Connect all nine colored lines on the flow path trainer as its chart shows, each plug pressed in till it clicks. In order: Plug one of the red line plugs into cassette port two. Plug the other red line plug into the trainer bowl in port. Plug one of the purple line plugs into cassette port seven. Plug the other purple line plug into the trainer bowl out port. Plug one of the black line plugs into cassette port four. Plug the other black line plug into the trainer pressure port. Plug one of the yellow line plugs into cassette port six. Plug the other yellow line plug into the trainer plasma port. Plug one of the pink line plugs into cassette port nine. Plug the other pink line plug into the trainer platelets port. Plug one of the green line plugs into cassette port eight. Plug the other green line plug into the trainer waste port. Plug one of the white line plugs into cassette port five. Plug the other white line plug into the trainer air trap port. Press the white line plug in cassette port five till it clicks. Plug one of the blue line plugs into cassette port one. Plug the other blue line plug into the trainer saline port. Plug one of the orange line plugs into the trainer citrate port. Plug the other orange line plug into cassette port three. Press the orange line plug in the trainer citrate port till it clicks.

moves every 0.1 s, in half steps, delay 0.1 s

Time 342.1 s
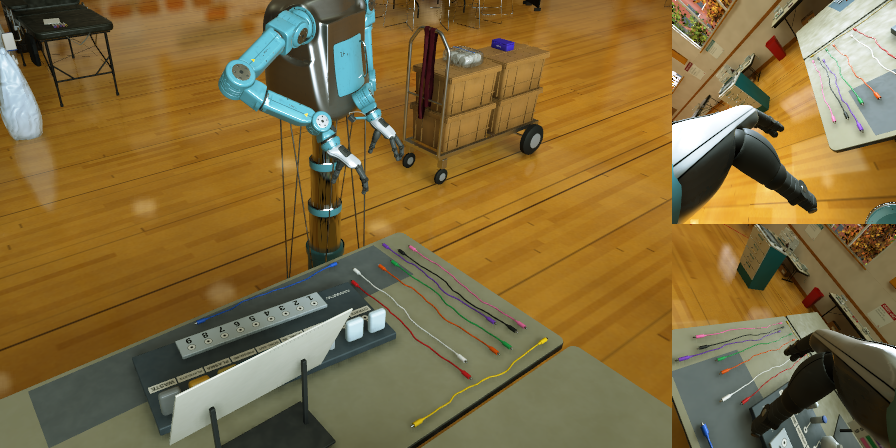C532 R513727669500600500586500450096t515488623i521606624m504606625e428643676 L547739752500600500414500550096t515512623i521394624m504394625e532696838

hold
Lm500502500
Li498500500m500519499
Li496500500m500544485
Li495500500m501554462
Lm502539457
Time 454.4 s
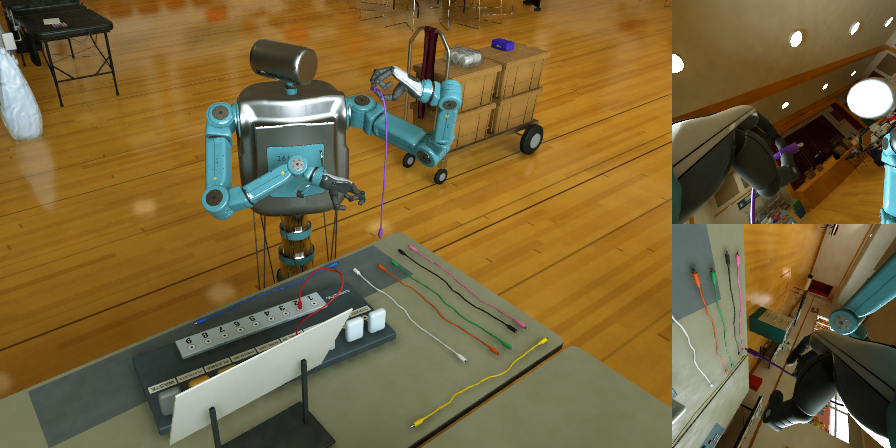C532 R516736647545543422587500550030t516516607i516578608m507544574e408737657 L527643655410544501544590500001t518465606i519444607m506455563e580704689

Re503508508
Re510534529
Re520556551 Lt500494497
Re526562562
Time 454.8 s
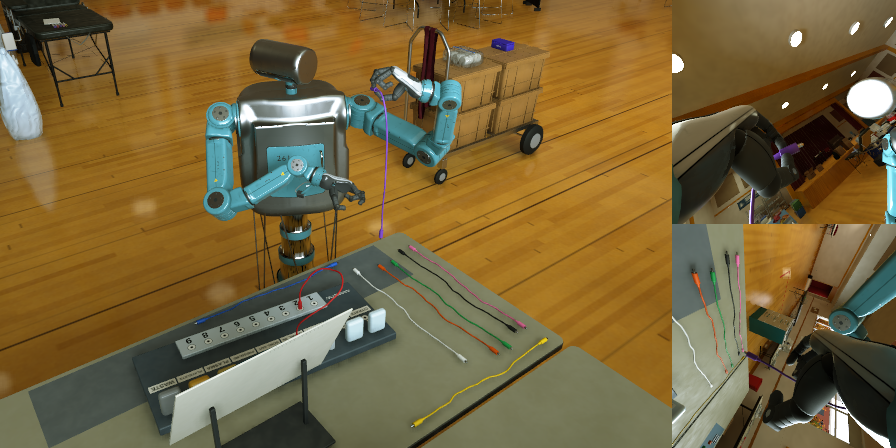C532 R516736647545543422587500550030t516516607i516578608m507544574e409740660 L527643655410544501544590500002t518466607i519444608m506455563e580704689

R500498500e531556568
Re535552572
Re539546575
Re544540579
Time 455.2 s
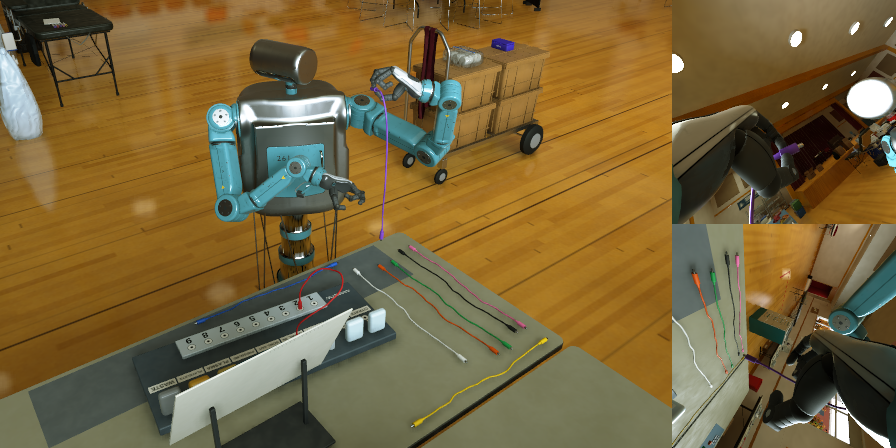C532 R516735647545543422586500550030t516516607i516578608m507544574e415752673 L527643655410544501544590500002t518466606i519444607m506455563e580704689

Re543530575
hold
hold
R498500498
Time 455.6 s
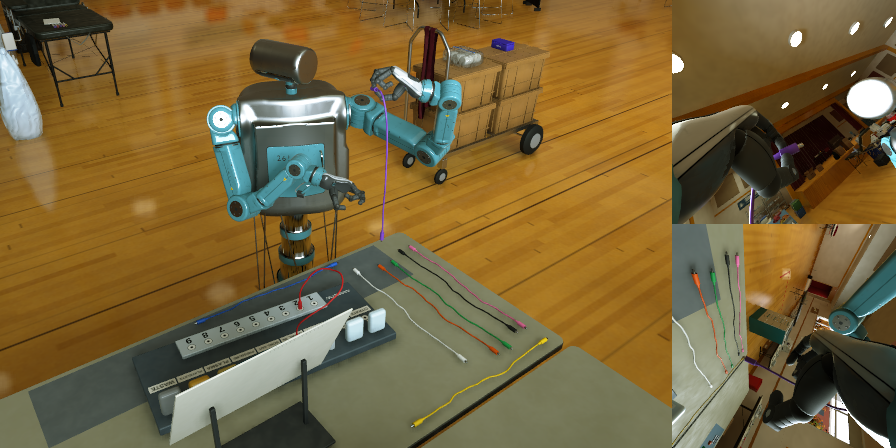C532 R516735647545543422587500550030t516516607i516578608m507544574e423758687 L527643655410544501544590500002t518466606i519444607m506455563e580704689

hold
hold
hold
hold
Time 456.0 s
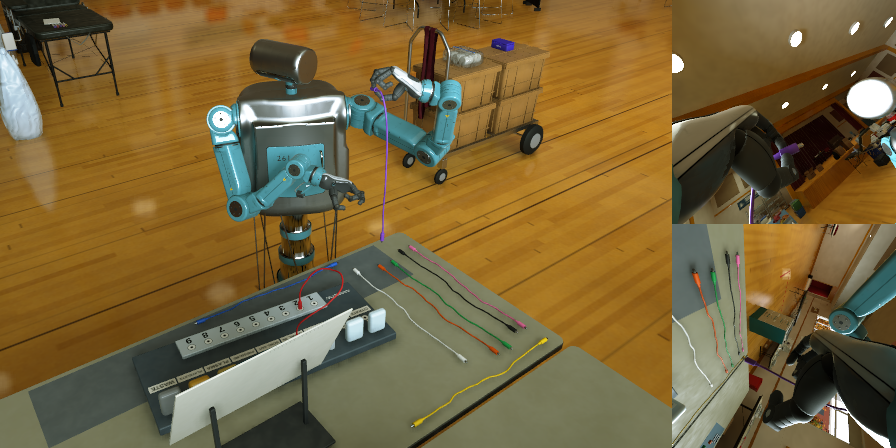C532 R515735647545543422587500550030t516516607i516578608m507544574e422758687 L527643655410544501544590500002t518466606i519444607m506455563e580704689

hold
hold
hold
hold
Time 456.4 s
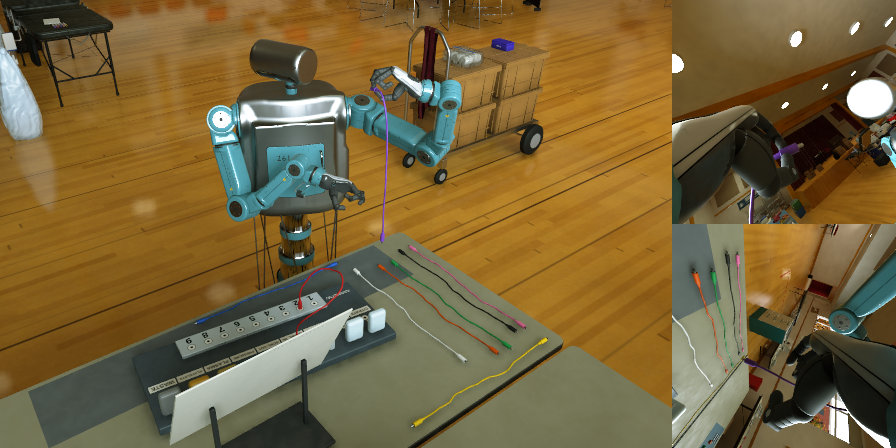C532 R515735647545543422587500550030t516516607i516578608m507544574e422758687 L527643655410544501544590500002t518466606i519444607m506455563e580704689

hold
hold
hold
hold
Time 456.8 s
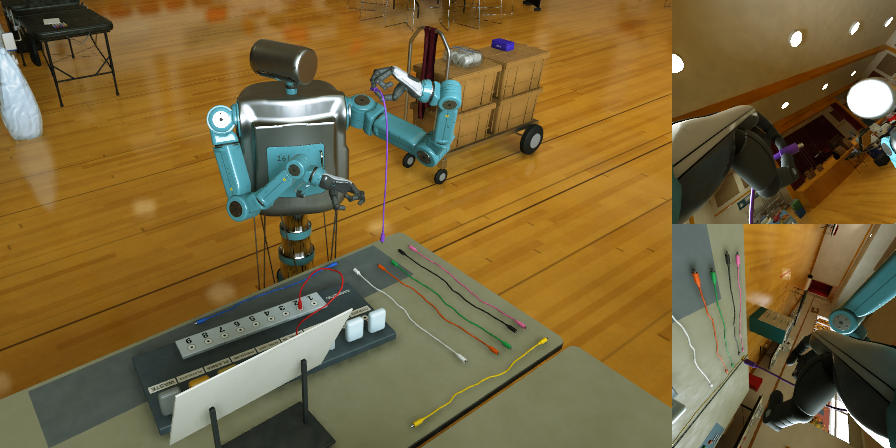C532 R515735647545543422587500550030t516516607i516578608m507544574e422758687 L527643655410544501544590500002t518466606i519444607m506455563e580704689

hold
hold
hold
hold
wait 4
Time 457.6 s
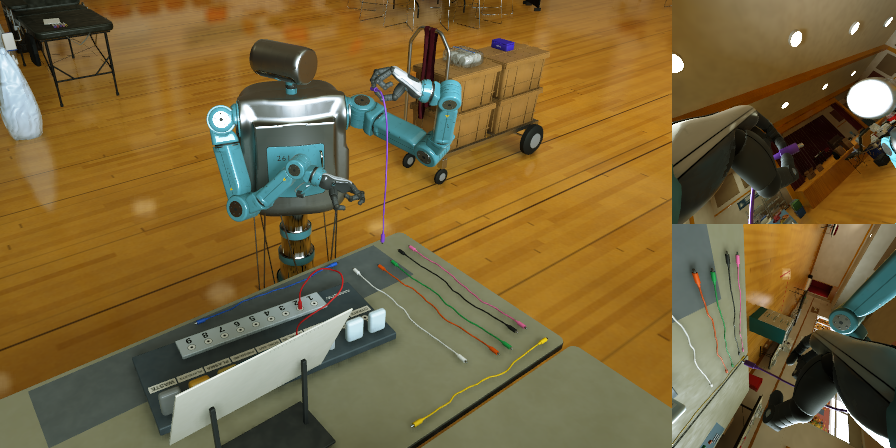C532 R515735647545543422587500550030t516516607i516578608m507544574e422758687 L527643655410544501544590500002t518466606i519444607m506455563e580704689

hold
hold
hold
hold
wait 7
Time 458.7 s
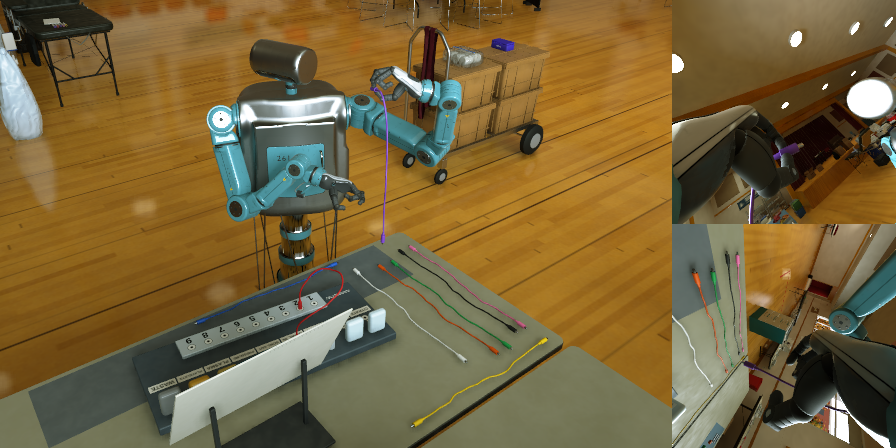C532 R515735647545543422587500550030t516516607i516578608m507544574e422758687 L527643655410544501544590500002t518466606i519444607m506455563e580704689

R502502500
R510508497
R518516495e502498494
R533528490e498490478
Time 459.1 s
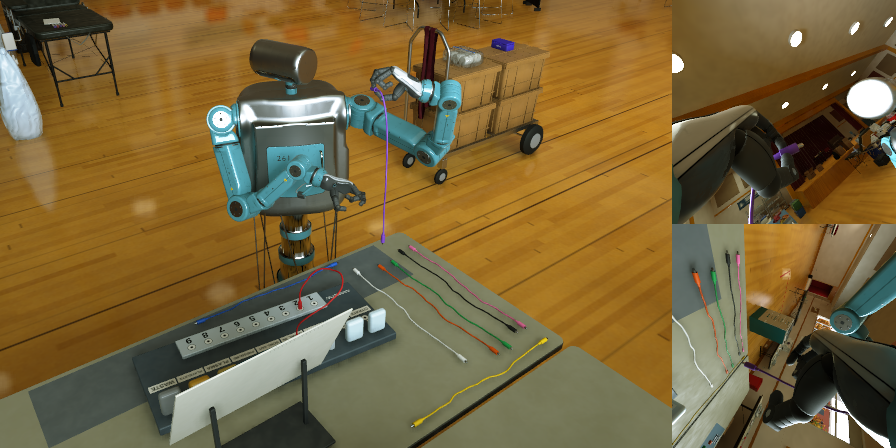C532 R517737646545543422587500550030t516516607i516578608m507544574e423758687 L527643655410544501544590500002t518466606i519444607m506455563e580704689

R547542485e498482464
R555548482e501478460
R553548482e505476462
R541536487e506480472
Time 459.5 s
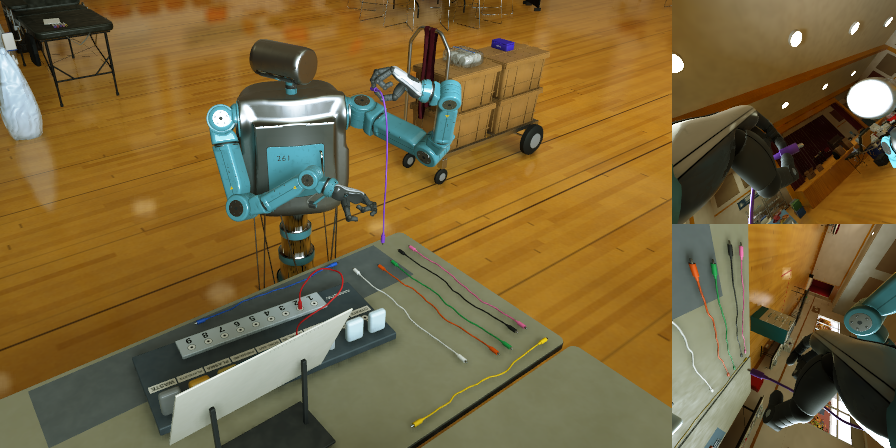C532 R527745643545543422587500550030t516516607i516578608m507544574e423755681 L527643655410544501544590500002t518466606i519444607m506455563e580704689

R526522492e505486482
R512512497e503494490
hold
hold
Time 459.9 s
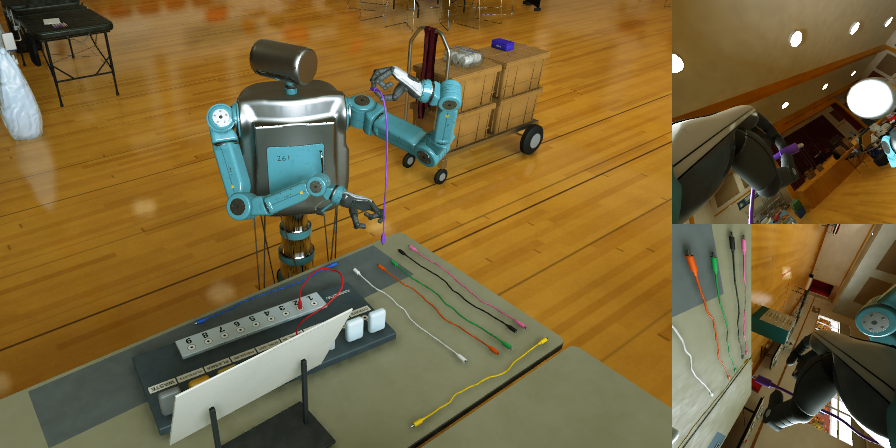C532 R532749642545543422587500550030t516516607i516578608m507544574e424752677 L527643655410544501544590500002t518466606i519444607m506455563e580704689

hold
hold
hold
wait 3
R505508488e499490484
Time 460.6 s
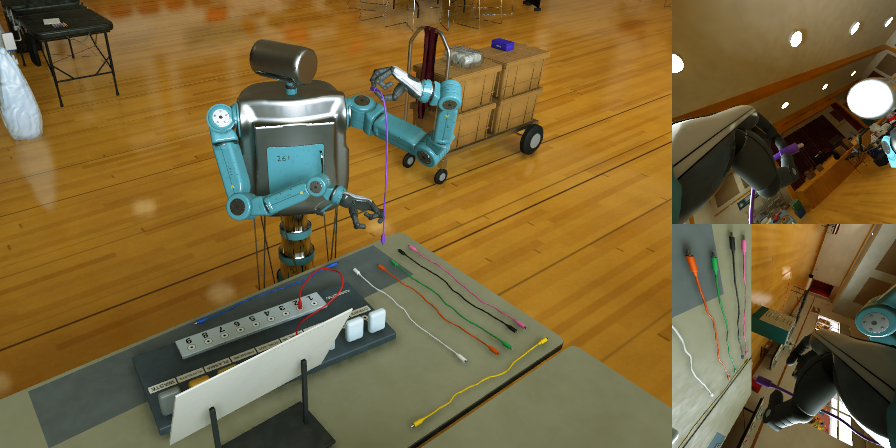C532 R532749642545543422587500550030t516516607i516578608m507544574e424752676 L527643655410544501544590500002t518466606i519444607m506455563e580704689

R512516475e498478470
R517520463e499470462
R521520458e505466462
R523514458e509462461
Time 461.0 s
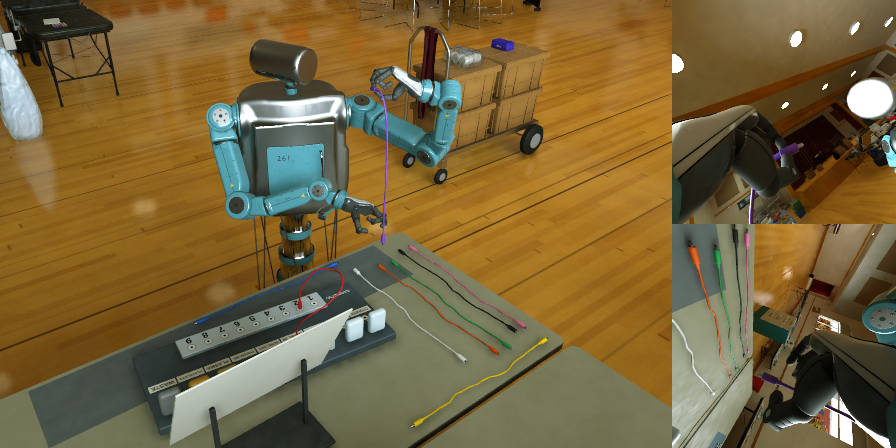C532 R534752637545543422587500550030t516516607i516578608m507544574e424748671 L527643655410544501544590500002t518466606i519444607m506455563e580704689

R522506464t500501499i500497500e512462463
R516504471t501504499i500496500e510468471
R510504477t501503500i500499500e507476480
R505500488t500504499i500498499m500500499e503486490
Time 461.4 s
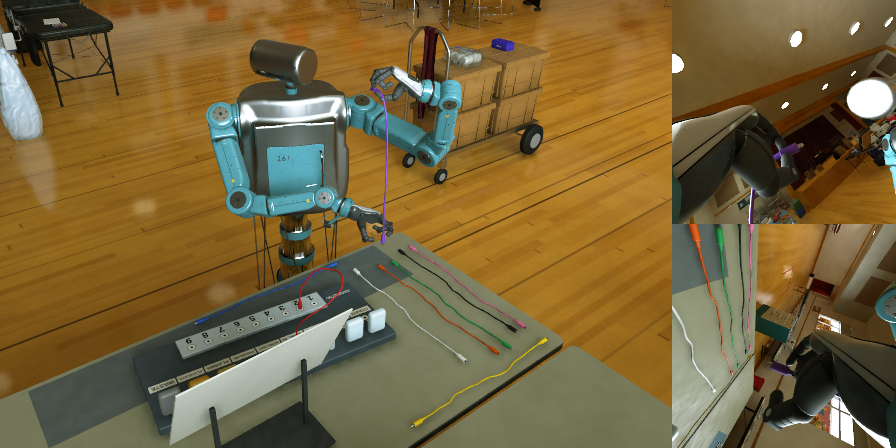C532 R538754629545543422587500550027t516518607i516575608m507544574e426741664 L527643655410544501544590500002t518466606i519444607m506455563e580704689

Rt500501500i500499500m500500501e502496496
Ri500498500m499500500
Rt500502500i500496499m500500498
R500500500t500503500i500496500m500500501
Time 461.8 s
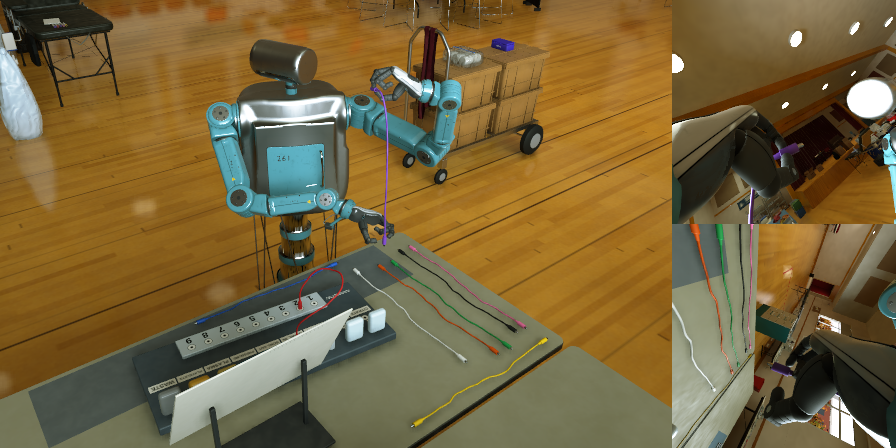C532 R539754628545543422587500550023t516520606i516574608m506544574e427739663 L527643655410544501544590500002t518466606i519444607m506455563e580704689

Ri501495500m500500501
Rt501504500i501496501
Ri501495500 Lt499494498i501507496
Rt501503500i500495500
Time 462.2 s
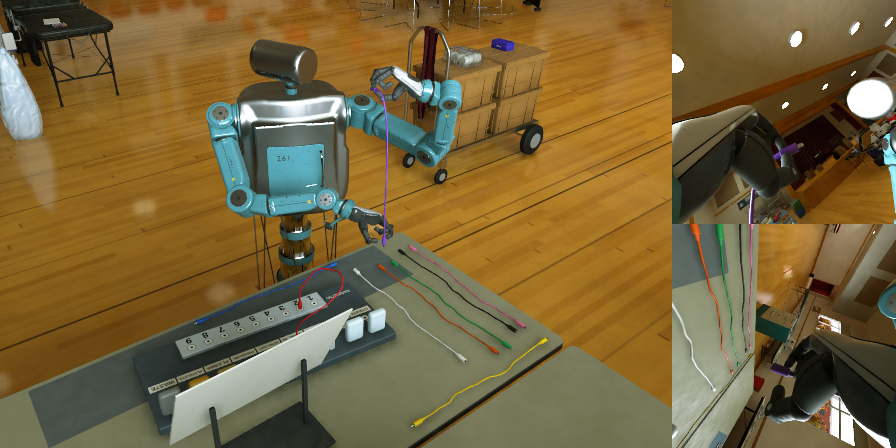C532 R539754628545543422587500550017t516524606i517568608m506544574e427739663 L527643655410544501544590500002t518466606i519444607m506455563e580704689

Rt500503500i500495500
Rt500503500i500495500
Rt500503500i500495500
Rt501503500i501495500
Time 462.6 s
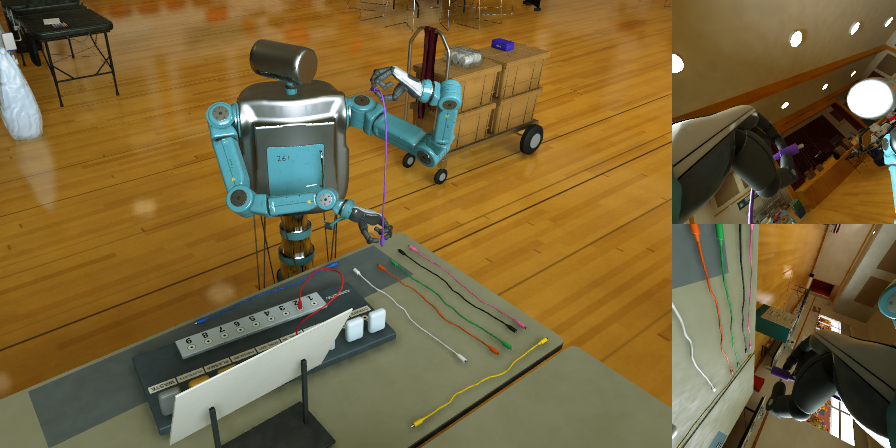C532 R539754628545543422587500550010t517528606i518562608m506544574e427739663 L527643655410544501544590500002t517466607i519444607m506455563e580704689

Rt501504500i501495500
Rt500504500i500495500
Rt500504500i501495500
Rt500500499i500498499
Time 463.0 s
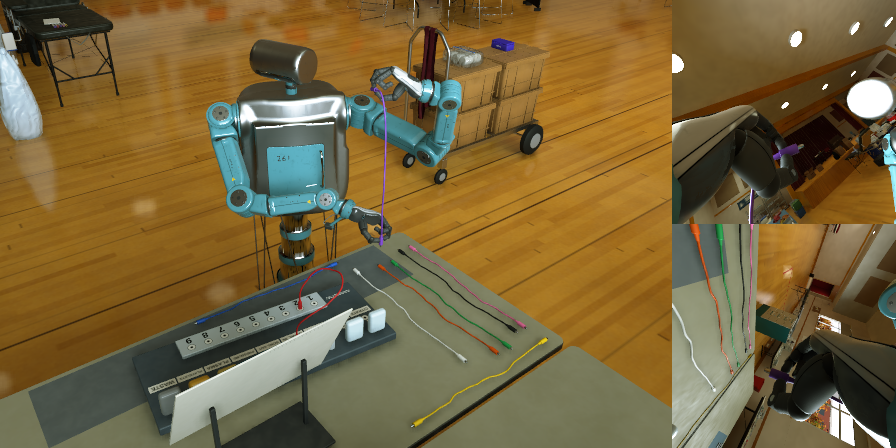C532 R539754628545543422587500550004t518531607i519557608m506544574e427739663 L527643655410544501544590500002t517466607i519444607m506455563e580704689

Rt500502498i501497497m500500497
Rt501505497i501495496
Ri501496497m500500497
Rt500505498i501494497m500500497
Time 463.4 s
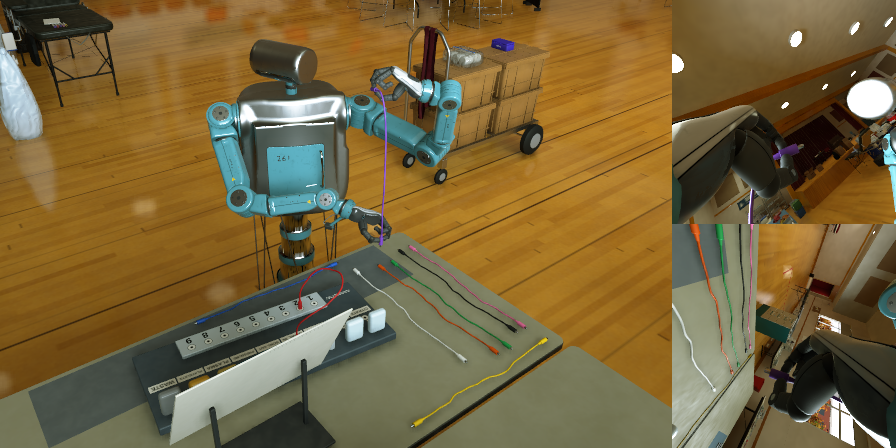C532 R539754628545543422587500550002t518533606i519556608m506544572e427739663 L527643655410544501544590500002t517466607i519444607m506455563e580704689

Rm500500497
Rm500500497
hold
Rm500500497
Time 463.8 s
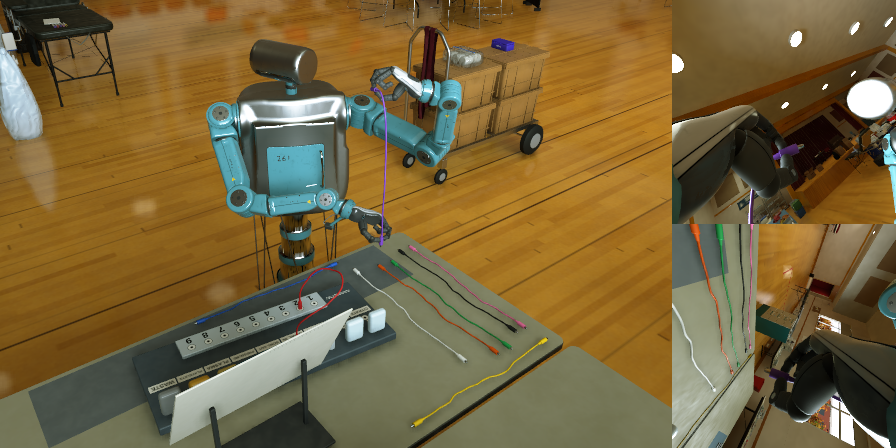C532 R539754628545543422587500550001t518534606i519556608m506544568e427739663 L527643655410544501544590500002t517466607i519444607m506455563e580704689

hold
Rm500500497 Lt501493496i501506496
hold
hold
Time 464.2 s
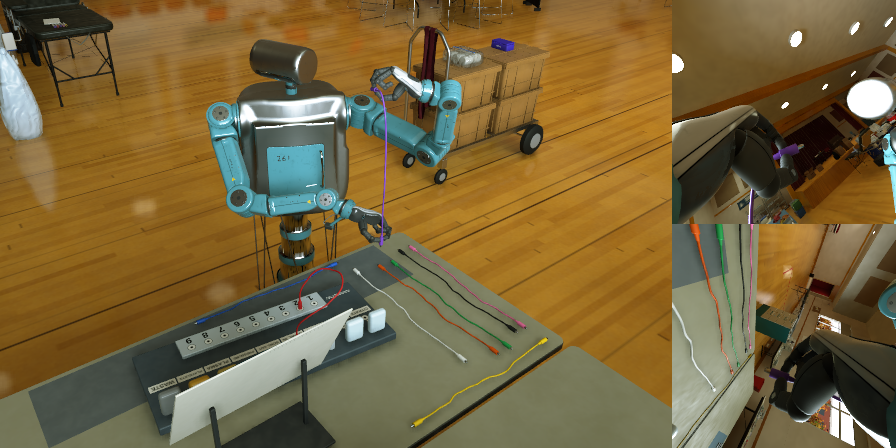C532 R539754628545543422587500550001t518534606i519556608m506544565e427739663 L527643655410544501544590500002t517466607i519444607m506455563e580704689

Rm500501498
hold
hold
hold
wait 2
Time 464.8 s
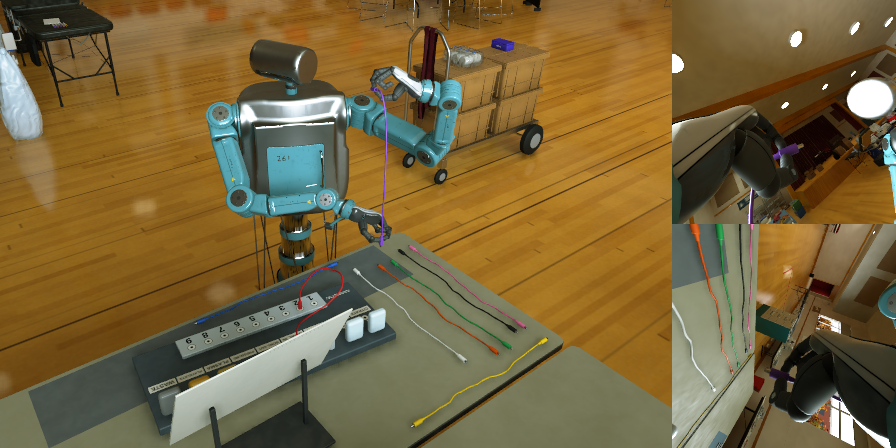C532 R539754628545543422587500550002t518534606i519556608m506545562e427739663 L527643655410544501544590500002t517466606i519444607m506455563e580704689

B500497502
B501490508
B503482515
B504473522
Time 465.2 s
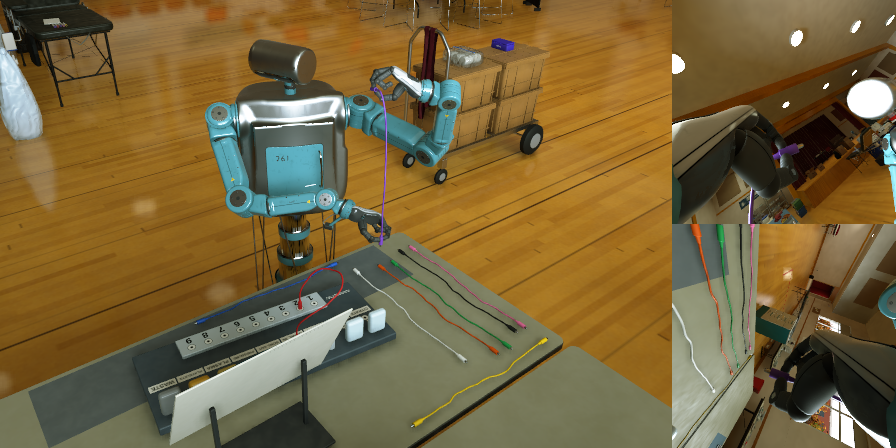C532 R538754629546543423586500551002t518534606i519556608m506545562e426739662 L526643655410544499544590501002t517466606i519444607m506455563e579704689

B505465528
B507458534
B508452539
B509446544
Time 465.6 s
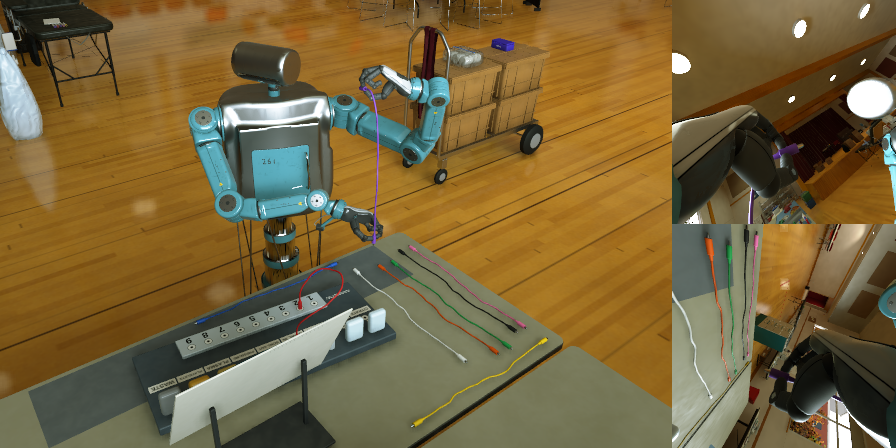C532 R534754630552543426582500558002t518534606i519556608m506545562e418739654 L519643656410544492543590504002t517466606i519444607m506455563e569704694

B510441548
B511437552
B512435554
B513433556
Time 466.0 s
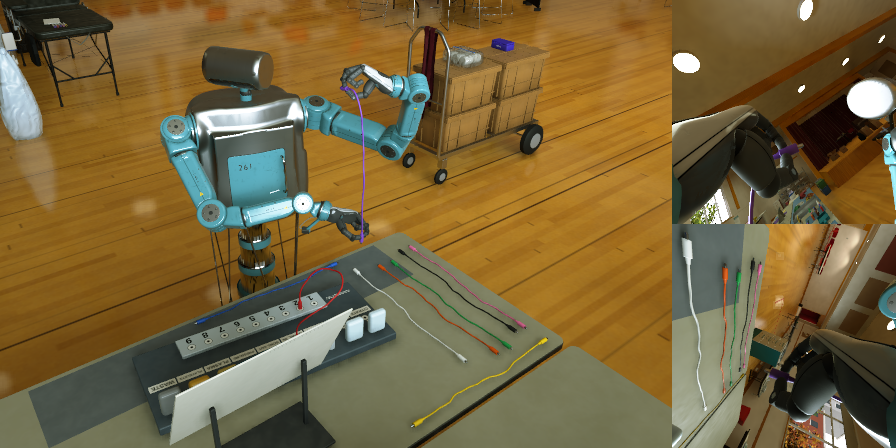C532 R523754633563543436571500570002t518534606i519556608m506545562e407739640 L505643656413544478542590511002t517466606i519444607m506455563e550704701

B513432557
L500500498 B512431557
B512433555
B512435553
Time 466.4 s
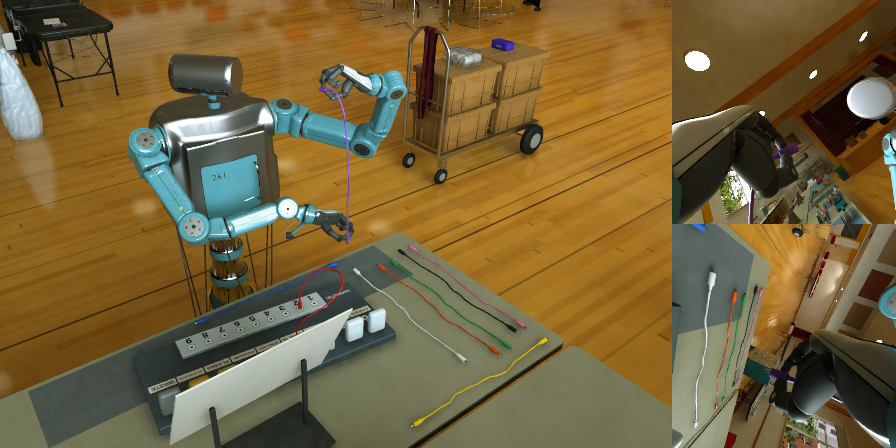C532 R512754633573543448558500581002t518534606i519556608m506545562e397739621 L490643653418544463540590518002t517466606i519444607m506455563e527704705

B511439550
B510443547
B509448543
B507454538
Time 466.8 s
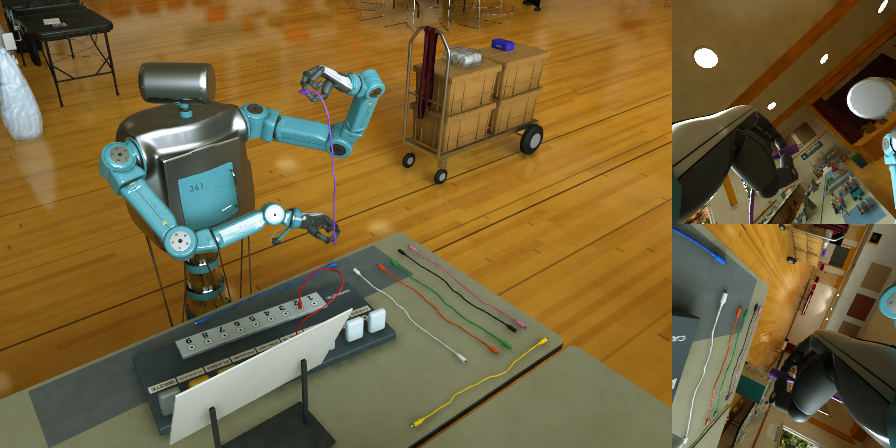C532 R503754632580543458547500588002t518534606i519556608m506545562e390739602 L479643648424544452537590523002t517466606i519444607m506455563e506704705

B506461532
B505469526
B503477520
B502485513
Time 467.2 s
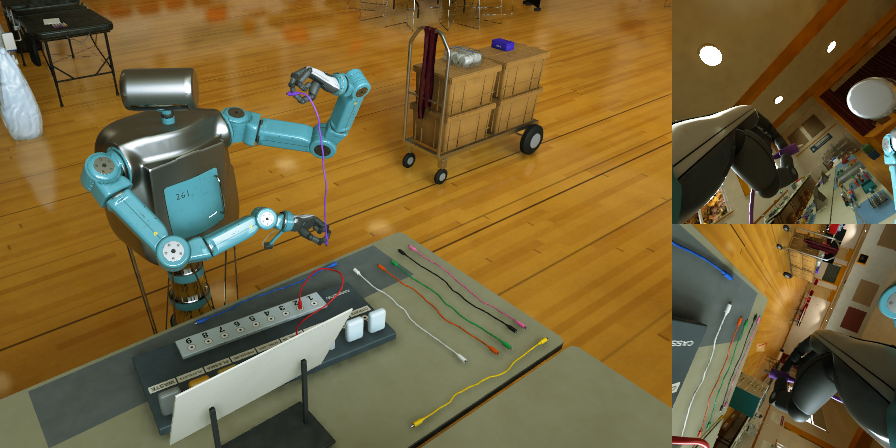C532 R497754630584543467537500593002t518534606i519556608m506545562e387739589 L470643644429544444534590527002t517466606i519444607m506455563e492704704

B501493506
hold
hold
hold
